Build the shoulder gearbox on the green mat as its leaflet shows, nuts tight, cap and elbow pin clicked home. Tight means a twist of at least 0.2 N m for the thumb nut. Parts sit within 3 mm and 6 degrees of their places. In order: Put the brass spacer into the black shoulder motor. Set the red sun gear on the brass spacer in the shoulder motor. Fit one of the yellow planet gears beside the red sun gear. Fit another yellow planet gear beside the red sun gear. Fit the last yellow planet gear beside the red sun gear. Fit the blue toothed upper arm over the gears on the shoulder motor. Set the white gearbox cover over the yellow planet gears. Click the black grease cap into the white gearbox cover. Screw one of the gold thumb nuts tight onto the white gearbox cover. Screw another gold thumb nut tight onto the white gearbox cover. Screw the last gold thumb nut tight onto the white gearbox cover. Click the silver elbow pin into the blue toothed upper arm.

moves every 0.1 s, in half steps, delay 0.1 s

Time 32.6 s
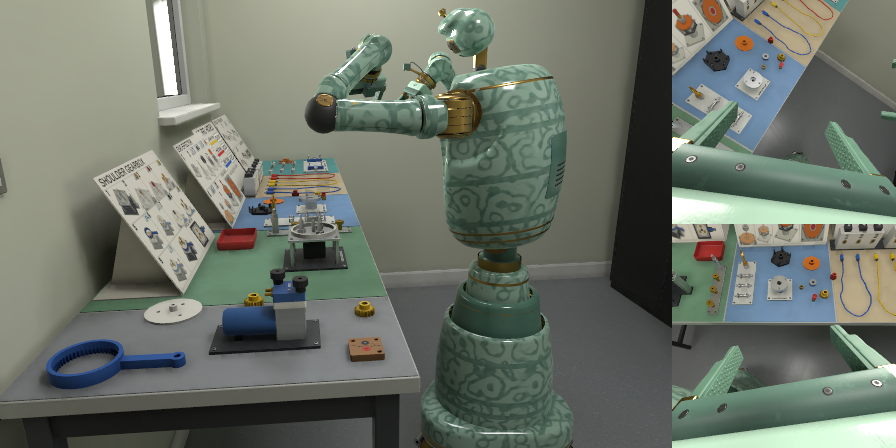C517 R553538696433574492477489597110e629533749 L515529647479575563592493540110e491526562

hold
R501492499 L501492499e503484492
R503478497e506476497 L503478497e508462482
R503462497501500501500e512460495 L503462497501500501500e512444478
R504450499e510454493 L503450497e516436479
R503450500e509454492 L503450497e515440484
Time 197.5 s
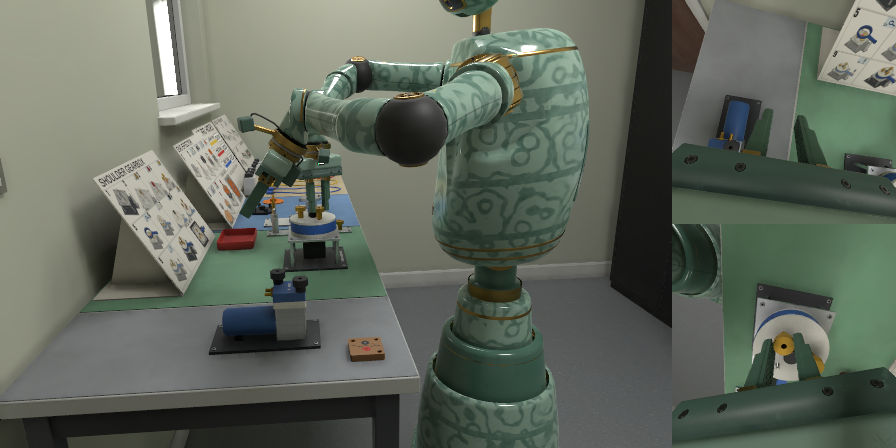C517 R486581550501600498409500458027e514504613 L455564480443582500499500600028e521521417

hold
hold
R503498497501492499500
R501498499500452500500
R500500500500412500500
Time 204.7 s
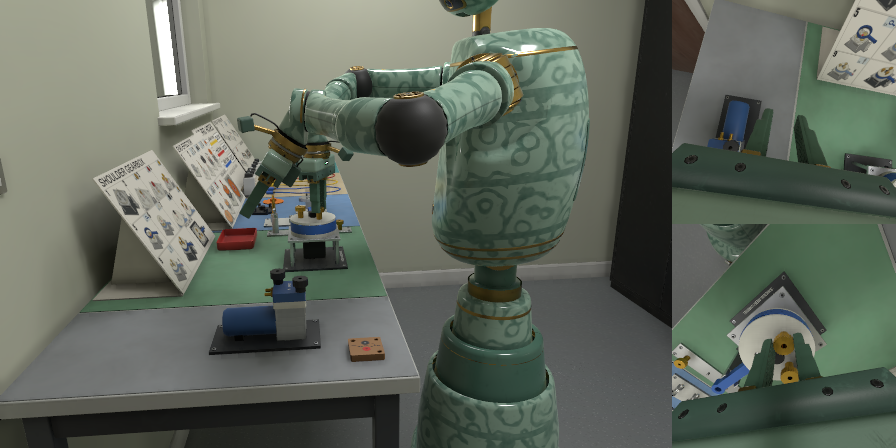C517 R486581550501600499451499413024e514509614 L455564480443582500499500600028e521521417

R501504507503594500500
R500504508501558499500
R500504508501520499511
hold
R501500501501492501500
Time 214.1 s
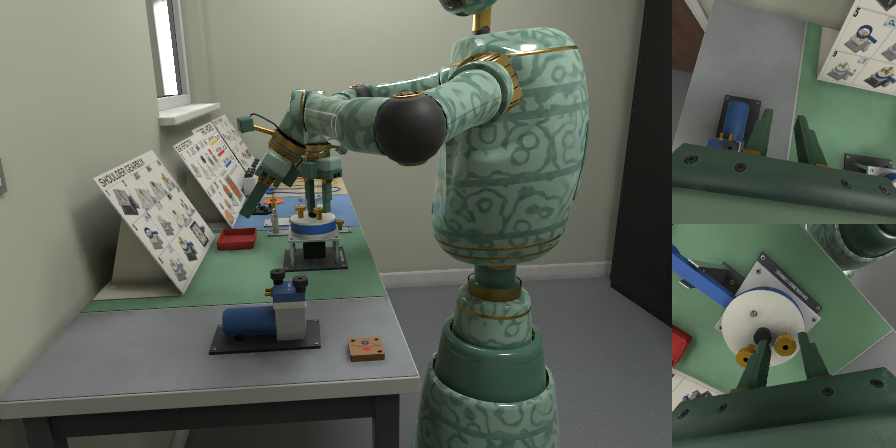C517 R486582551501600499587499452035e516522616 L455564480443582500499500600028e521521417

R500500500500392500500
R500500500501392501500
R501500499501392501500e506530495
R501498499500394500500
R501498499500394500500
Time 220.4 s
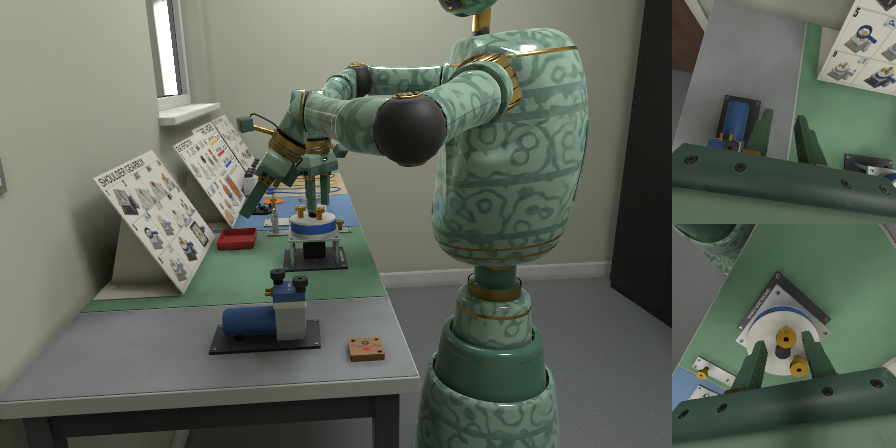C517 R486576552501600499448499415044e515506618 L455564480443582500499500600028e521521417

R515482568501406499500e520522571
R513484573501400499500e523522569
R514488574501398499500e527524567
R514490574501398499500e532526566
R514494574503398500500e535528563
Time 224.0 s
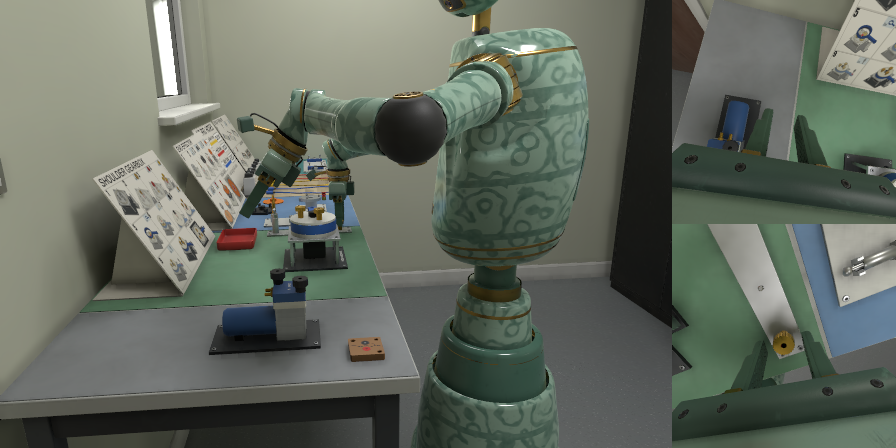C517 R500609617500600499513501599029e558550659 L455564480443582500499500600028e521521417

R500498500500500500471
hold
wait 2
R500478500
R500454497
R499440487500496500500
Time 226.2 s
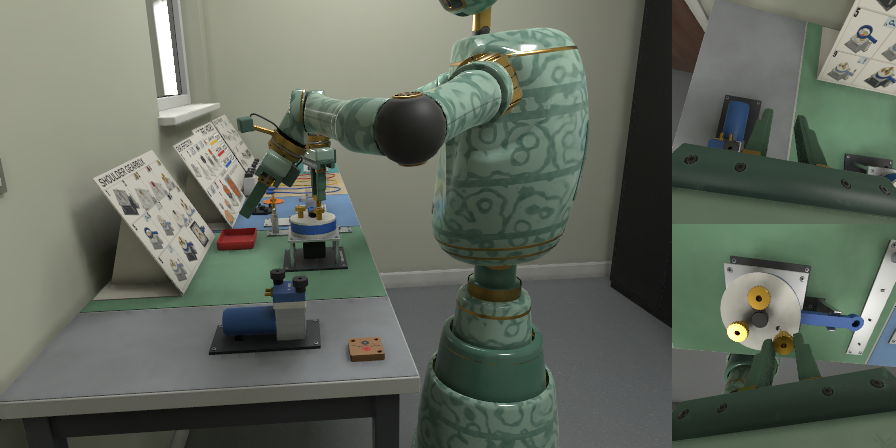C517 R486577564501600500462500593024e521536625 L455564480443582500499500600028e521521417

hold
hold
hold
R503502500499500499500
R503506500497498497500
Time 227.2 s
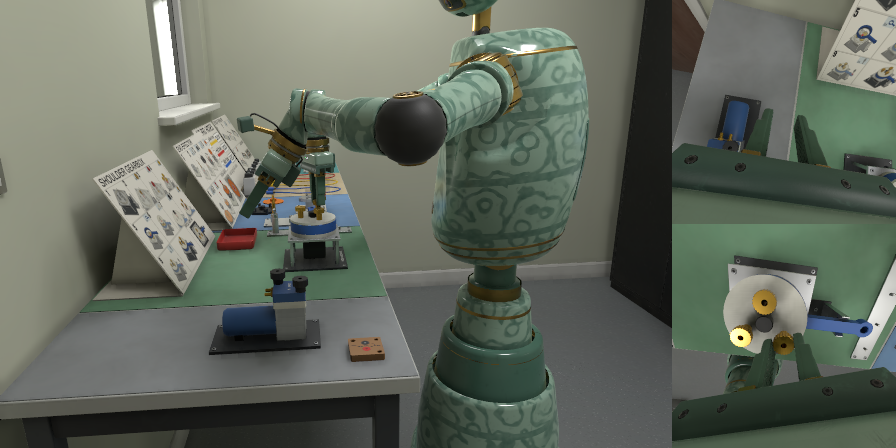C517 R486580564502600499461502592024e522538624 L455564480443582500499500600028e521521417

R503508500
R500504500
R500498500
hold
hold
hold
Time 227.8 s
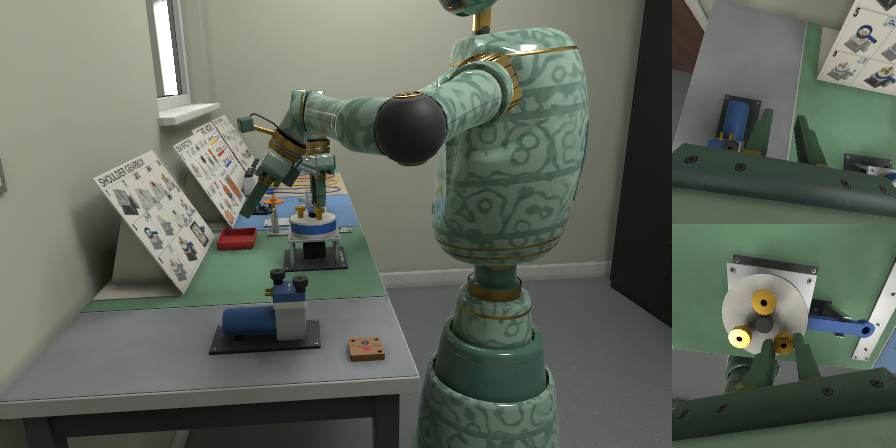C517 R486581564502600499461502592024e522539624 L455564480443582500499500600028e521521417

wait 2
R500500500500544500500
R500500500501588499500
R500500500501602499500
R501500501503604500500
R501500501503604500500
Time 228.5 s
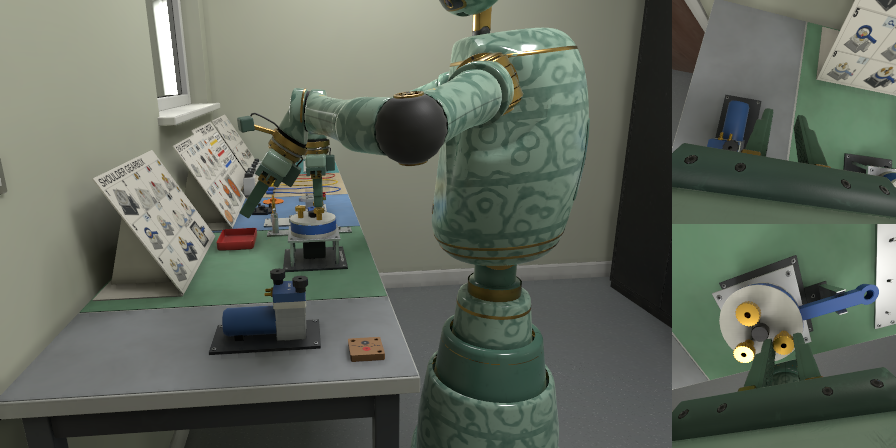C517 R486581563502600498523501597024e521533626 L455564480443582500499500600028e521521417

R500500503501604499500e496476504
R500500503501604499500
R500500503503602500500
R501500504504602499500
R501500504503604497500
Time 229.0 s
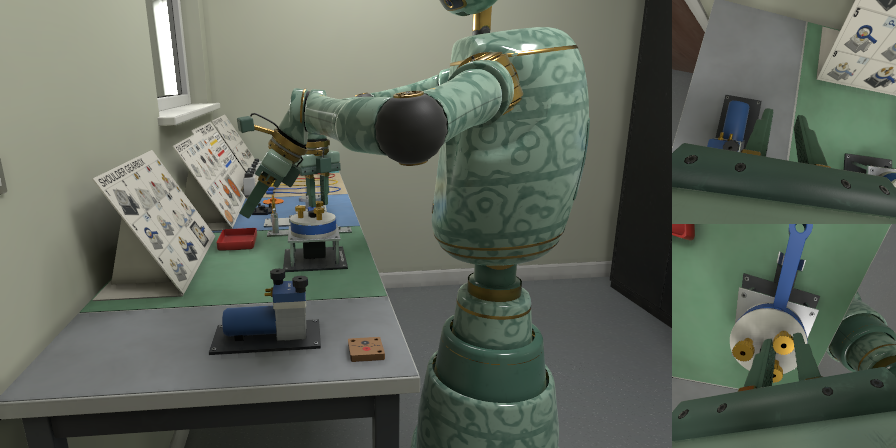C517 R486581563501600498594500534024e519525627 L455564480443582500499500600028e521521417

R501500504503604497500
R503500506503602497500
R503500506503602497500
R503500506503604497500
R503500506501604499500e497476500
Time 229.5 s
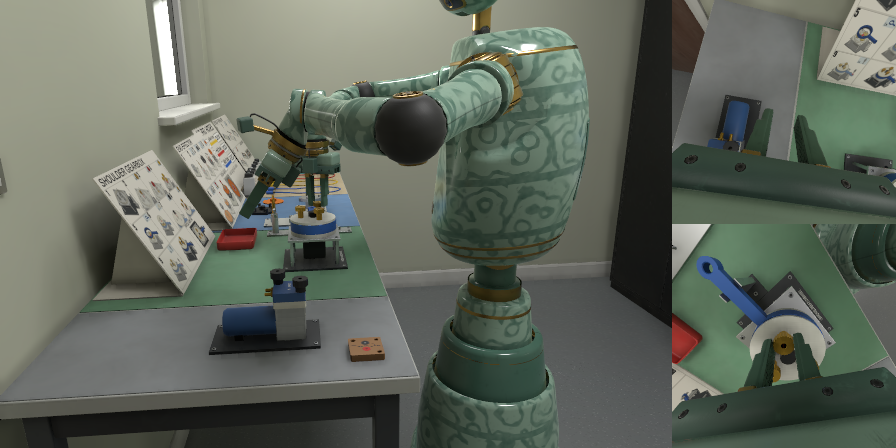C517 R485581563501600498586498448024e518519627 L455564480443582500499500600028e521521417

R503500506501604499500
R504500504503604497500
R504500504503602497500
R504500504501602499500
R504500504503604500500
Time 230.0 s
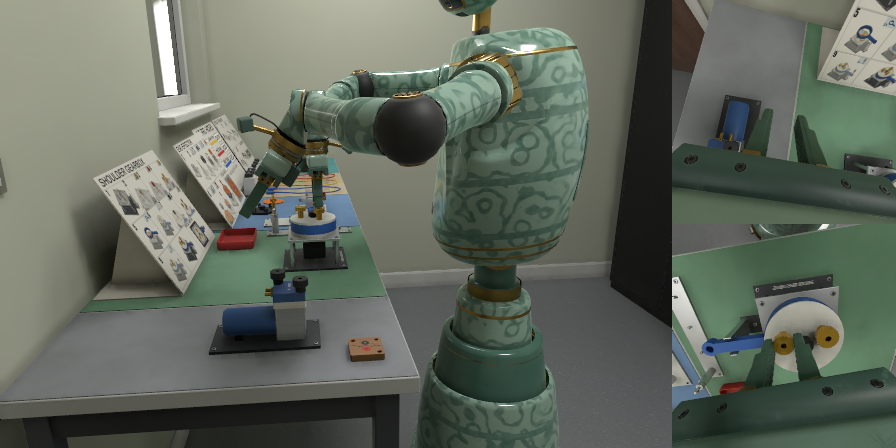C517 R485581563502600498503498400024e518511626 L454564480443582500499500600028e521521417

R504500504504604499500
R504500504503602497500
R503500506501602499500
R503500506504596499500
R503500506504560499500
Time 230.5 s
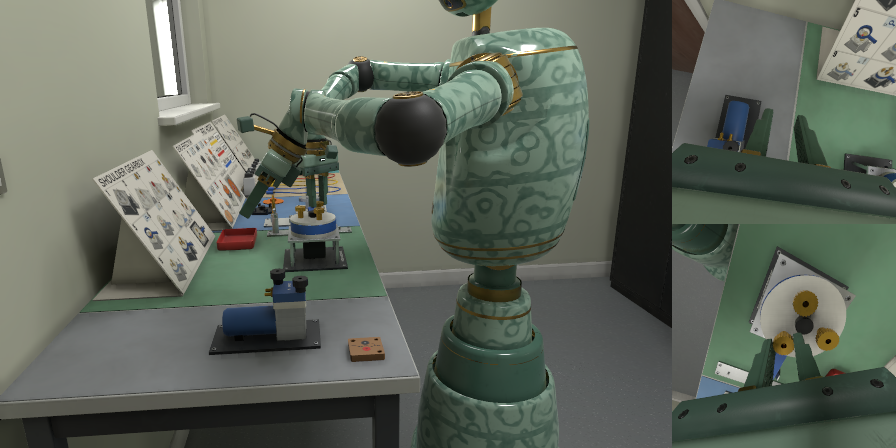C517 R485581563501600498418500443024e517503624 L455564480443582500499500600028e521521417

R503500506501520499511
R503500506501502499500
hold
hold
R503498497500492500500
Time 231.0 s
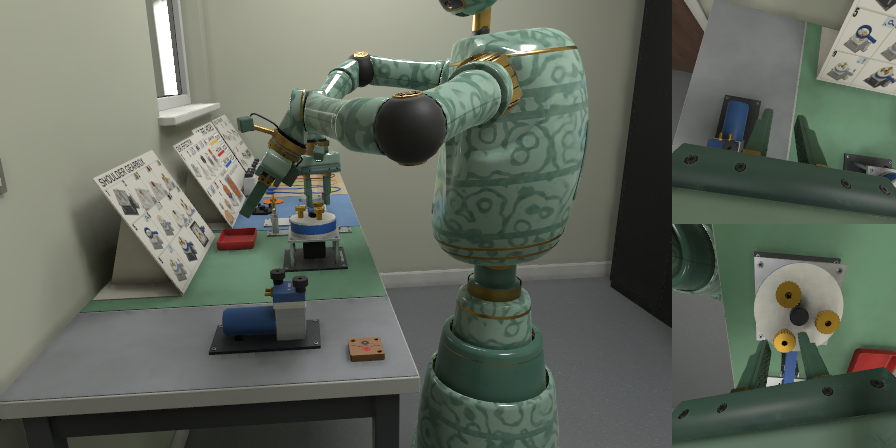C517 R486581564502600498406501467035e517500623 L455564480443582500499500600028e521521417

R501500499500454500500
R500500500500412500500
R500500500500394500500
R501500499499392501500
R501500499497392500500
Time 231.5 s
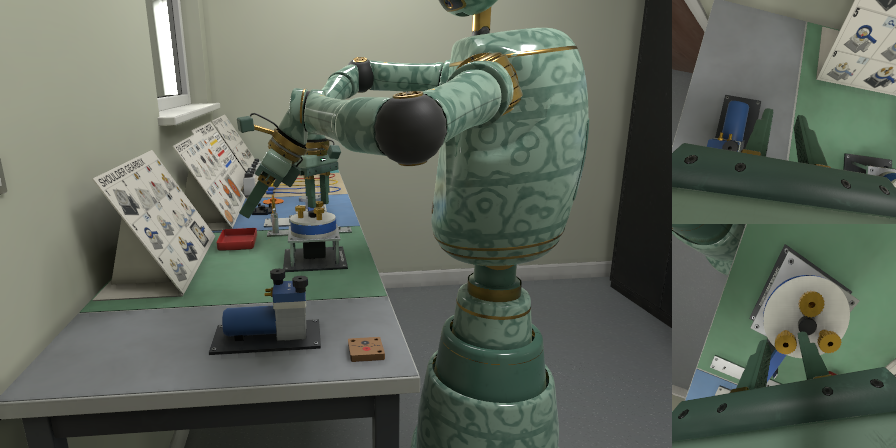C517 R486581564502600499438500422035e517505624 L455564480443582500499500600028e521521417

R500498500499392499500
R500498500500392500500e501536504
R501500499499392501500
R503500500499392501500
R503500500500392500500
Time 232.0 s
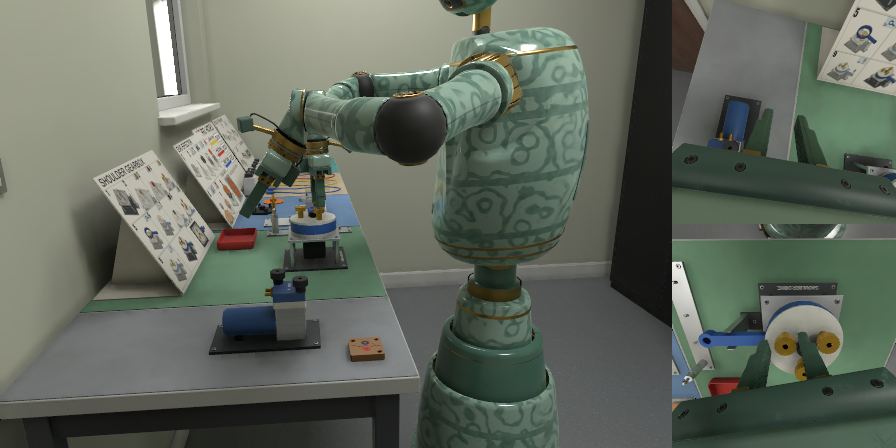C517 R486581564502600498545498411035e518516627 L455564480443582500499500600028e521521417

R501500499500392500500
R500500497500392500500
R500500500499392501500
R500500500497392500500e506536500
R503498500500392500500
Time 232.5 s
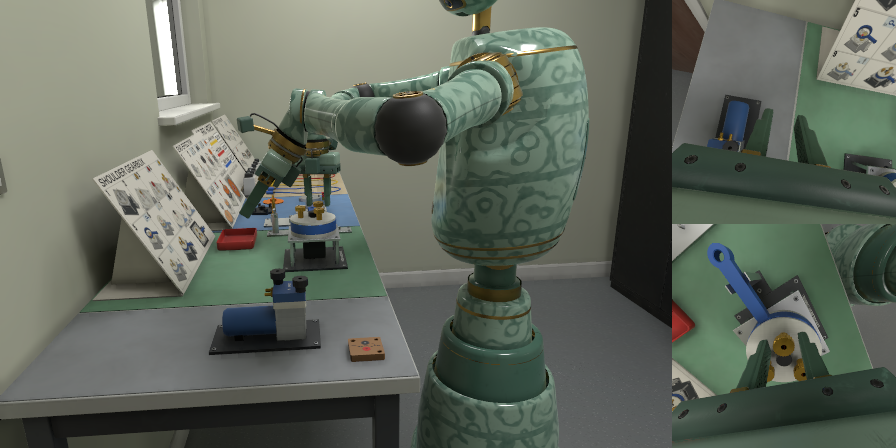C517 R486581564502600499599498484035e519522627 L455564480443582500499500600028e521521417

R501498499500392500500
R501500499499392501500
R501500499499394501500e507534496
R501500501499394501500
R500500500499392501500
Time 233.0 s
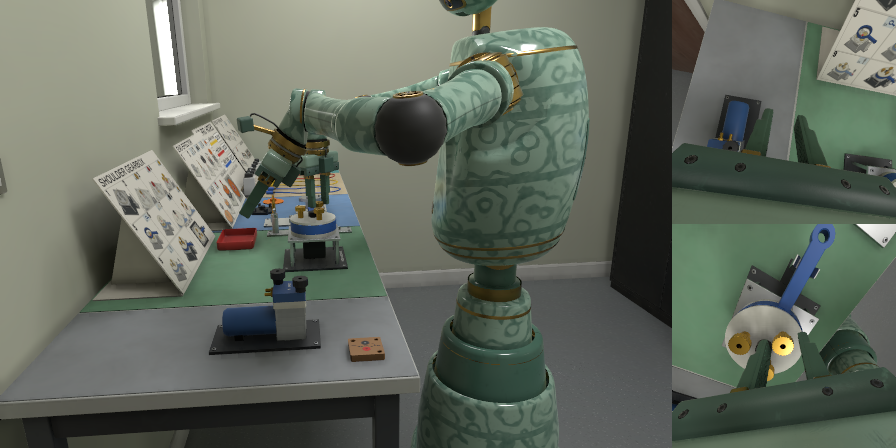C517 R486581564502600499564500576035e520530626 L455564480443582500499500600028e521521417

R501498499500392500500
R501498499500392500500e506530489
R500500500497392500500
R500500500497392500500
R501498499499392501500
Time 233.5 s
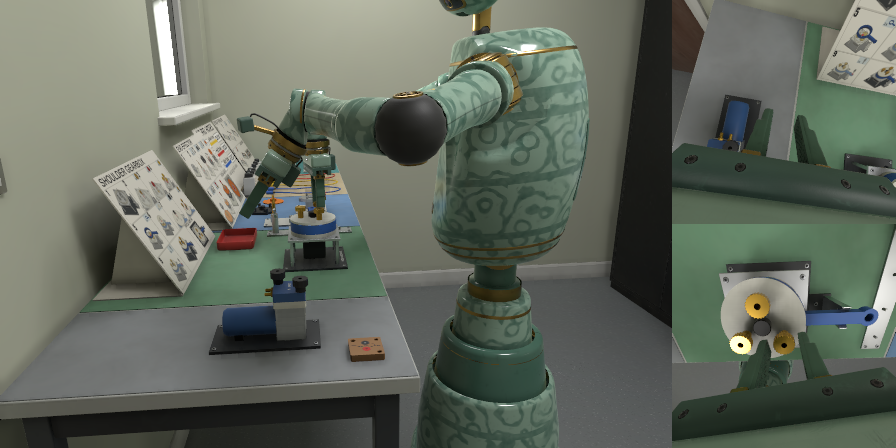C517 R486581564502600499467502594035e522538624 L455564480443582500499500600028e521521417

R501498499499392501500e509530486
R501500499499392501500
R501500501499400501500
R501500501500438500500
hold
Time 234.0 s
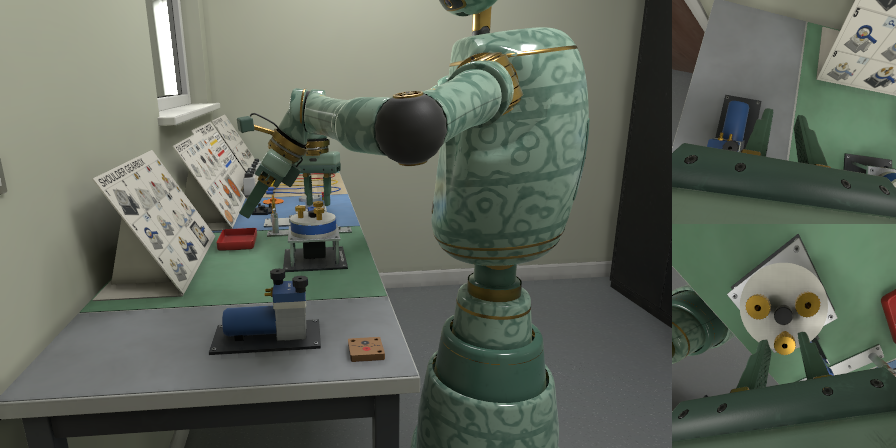C517 R486581564502600498402502521035e525546621 L455564480443582500499500600028e521521417

R501500499500498500500
hold
R500498500500500500465
hold
hold
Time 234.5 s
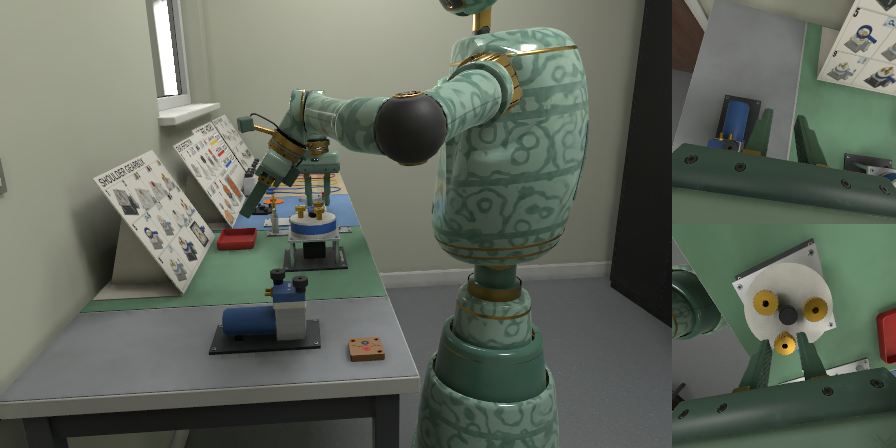C517 R485581564502600499401502512025e525546620 L455564480443582500499500600028e521521417

hold
R503498500500508500500
R503498500500546500500
R503498500501588499500e493482510
R503500500501606499500
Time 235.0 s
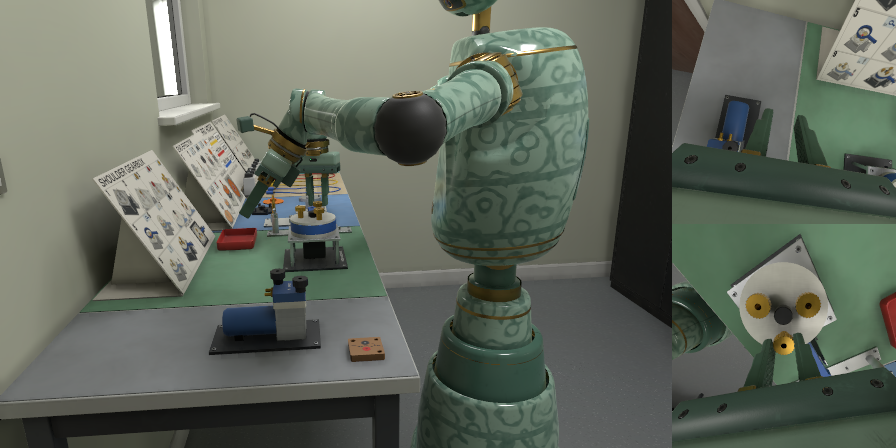C517 R485581564502600499411502545025e524544622 L455564480443582500499500600028e521521417

R503500500501610499500
R503500500501608499500
R503500500501608499500
R503500500501608499500
R501500501501608499500e494474505
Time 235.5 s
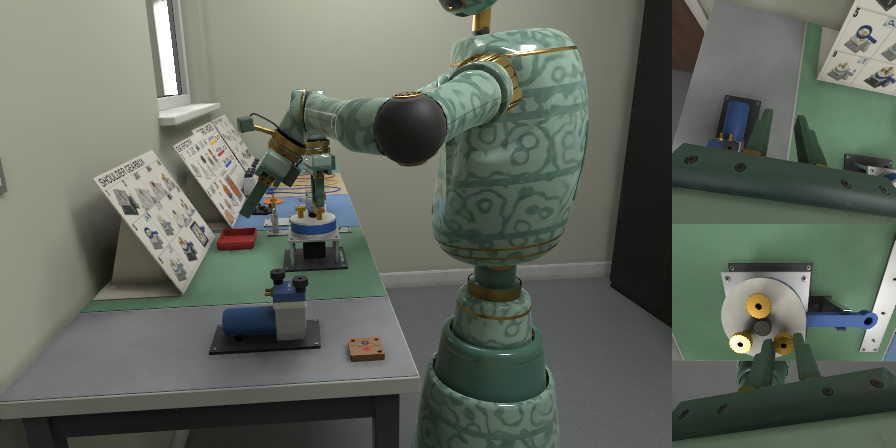C517 R486581564502600498494502600025e521536625 L455564480443582500499500600028e521521417

R501500501501610499500
R501500501503610500500
R501500501504608499500
R501500501503608497500
R503500503501608499500
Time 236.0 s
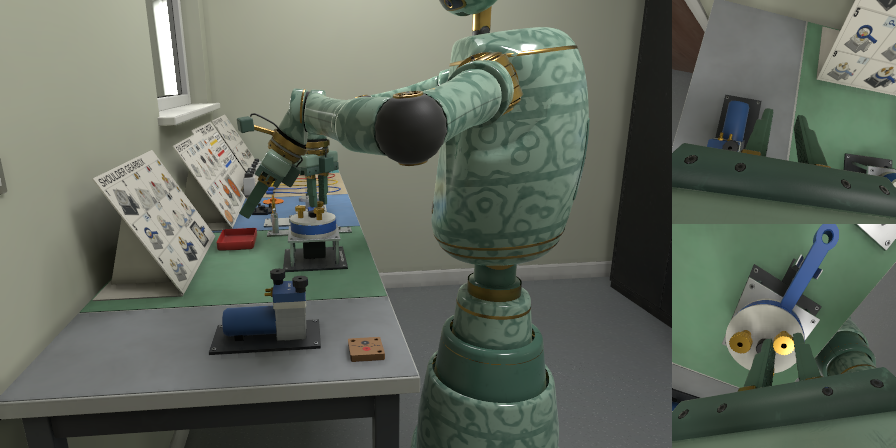C517 R486581563502600499577500564024e520529626 L455564480443582500499500600028e521521417

R503500503501608499500
R503500503503608497500e494476500
R503500503503608497500
R503500503501608499500
R503500503501608499500
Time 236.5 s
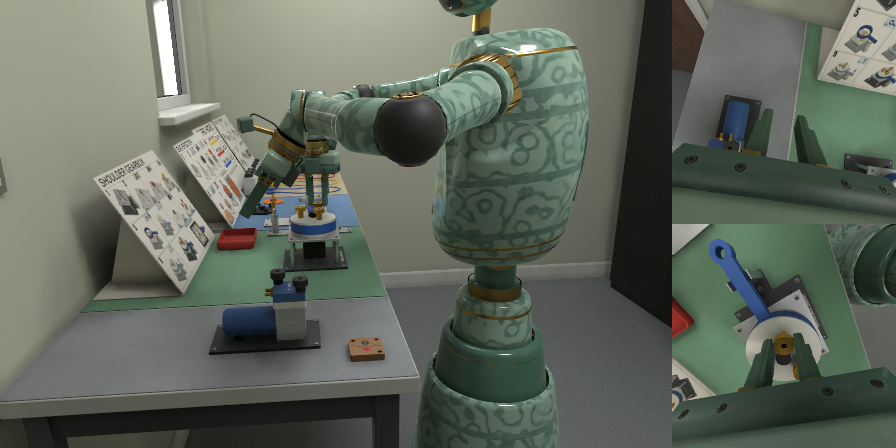C517 R485581563501600498594498466024e519522627 L455564480443582500499500600028e521521417

R503500503503608497500
R501500504503608497500
R503500506501610499500
R503500506503610500500
R503500506504608499500
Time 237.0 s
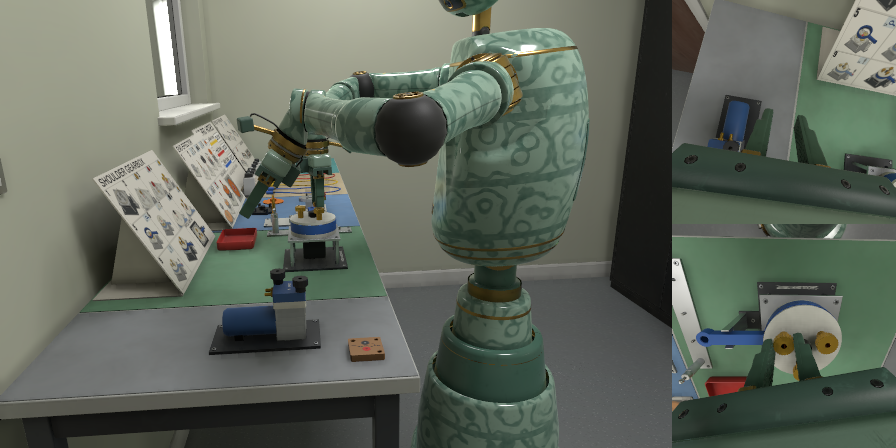C517 R486581563501600498507498400024e518511626 L455564480443582500499500600028e521521417

R503500506501608499500
R503500506503608500500
R503500506504608499500
R503500506504608499500
R503500506504600499500
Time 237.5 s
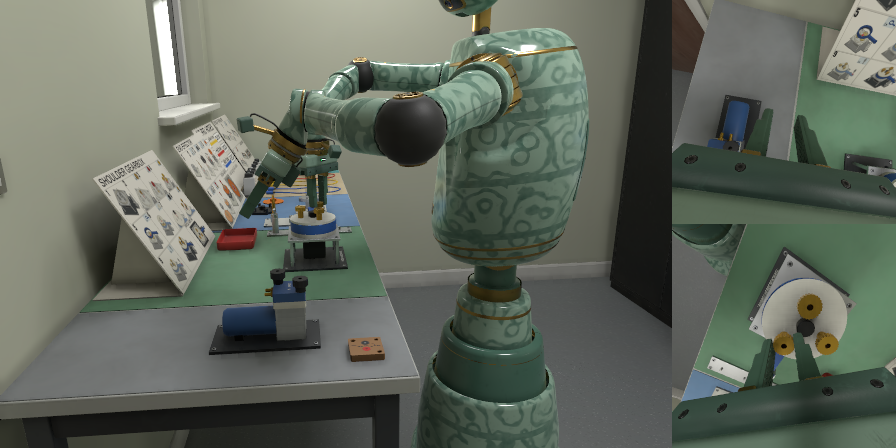C517 R486581563502600498424500435024e517504624 L455564480443582500499500600028e521521417

R501500507503562500500
R501500507503522500511
hold
R501498501501490499500
R501498499500452500500
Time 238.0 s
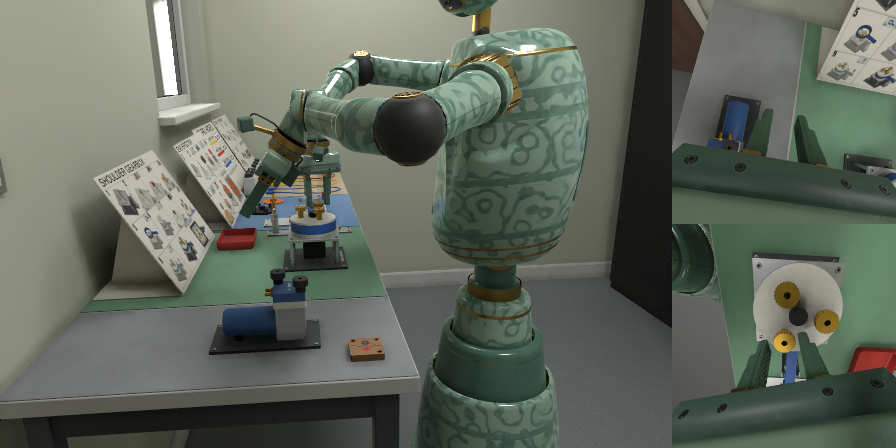C517 R486581564502600499406501466035e517500622 L455564480443582500499500600028e521521417

R503498497500412500500
R501500499499394499500
R500500500499392499500
R500500500499392501500e501538510
R501500499499392501500
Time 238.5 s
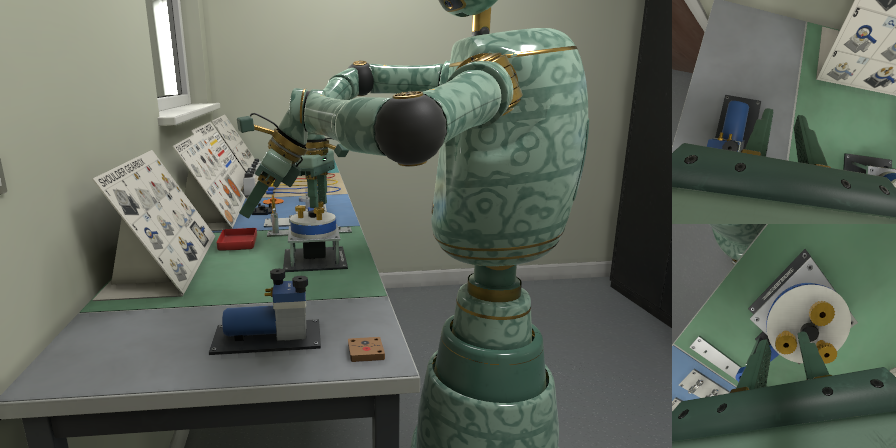C517 R486581564502600499463500407035e517506625 L455564480443582500499500600028e521521417

R501500499500392500500
R500498500500392500500
R500498500497392500500
R503500500497392500500
R503500500500392500500e504536502
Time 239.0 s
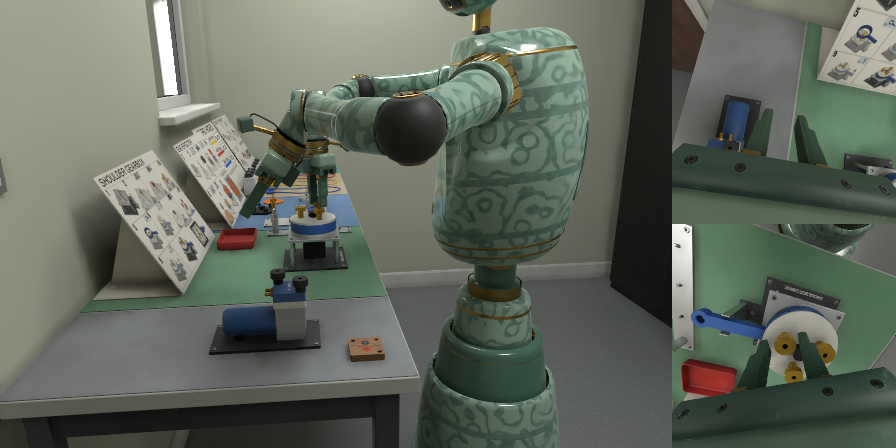C517 R486581564502600498569497428035e518517627 L455564480443582500499500600028e521521417

R501500499500392500500
R501500499499392501500
R500500500499392501500
R500500500499394501500
R501500499499394501500
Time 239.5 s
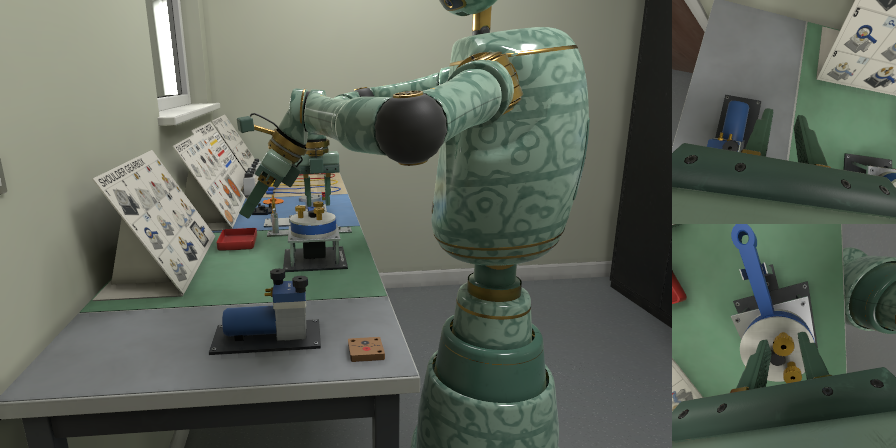C517 R486581564502600499599498513035e519524627 L455564480443582500499500600028e521521417

R501498499499392501500e504532496
R501498499500392500500
R500500500500392500500
R500500500499392501500
R503500500499392501500e509532495
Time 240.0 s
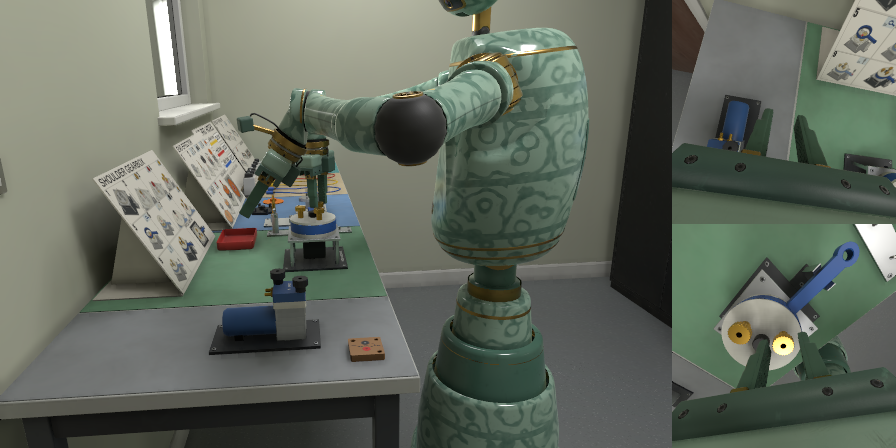C517 R486581564502600499540500592035e520531626 L455564480443582500499500600028e521521417

R503498500499392501500
R501498499499392501500
R500500500500392500500e508530488
R500500500500392500500
R501500499497392500500
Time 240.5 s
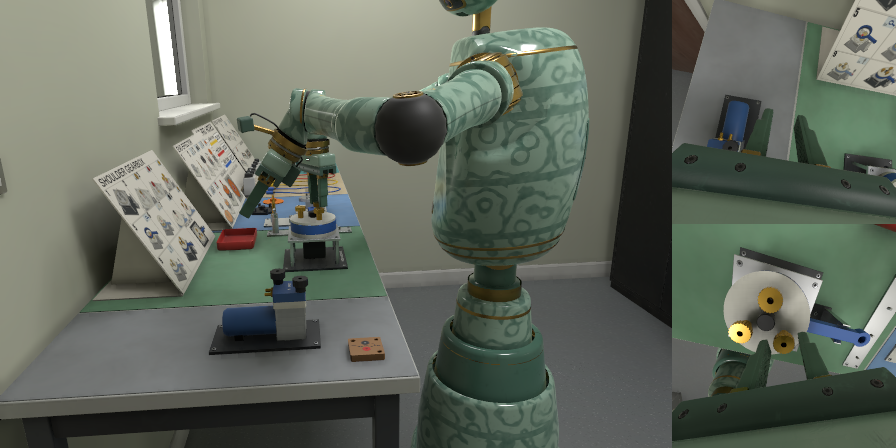C517 R486581564502600499441502581035e522540624 L455564480443582500499500600028e521521417

R501500499497392500500
R501500501499400501500e509530486
R501498501501438501500
hold
R500498500500498500500
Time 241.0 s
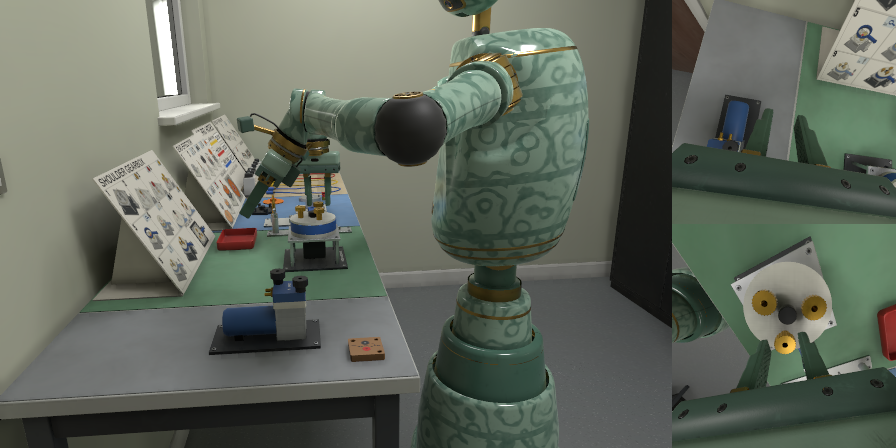C517 R486581564502600499401502514035e525546621 L455564480443582500499500600028e521521417

R500500500
hold
hold
R500502500500500503500
R500502500500500503465
hold
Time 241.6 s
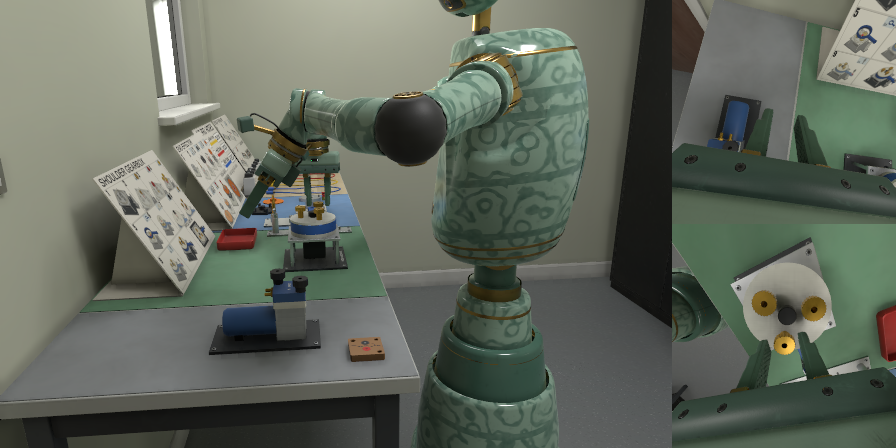C517 R486581564501600499401501514035e525547620 L455564480443582500499500600028e521521417

R500500500
hold
R500500500500508500500
R500500500500546500500
R500500500500586500500
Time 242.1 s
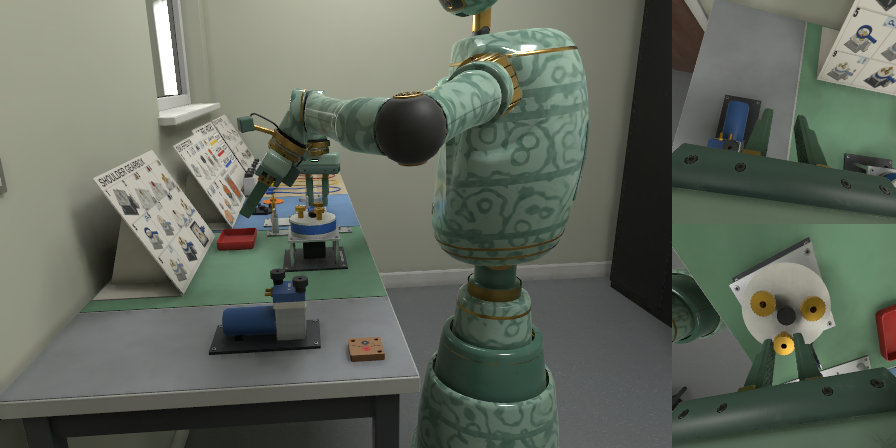C517 R485582564501600499402501521024e524546621 L455564480443582500499500600028e521521417

R500500500500604500500e492476512
R501500501500608500500
R501500501500608500500
R501502501501608499500
R501502501501608499500
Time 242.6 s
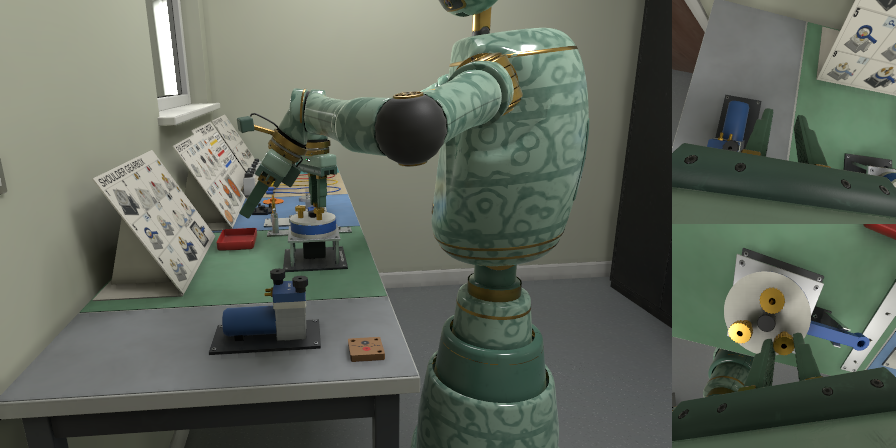C517 R485581564500600499455501589024e523540624 L455564480443582500499500600028e521521417

R501502501500608500500e494478505
R501502501500608500500
R500502503500608500500
R500502503500608500500
R500502503500608500500
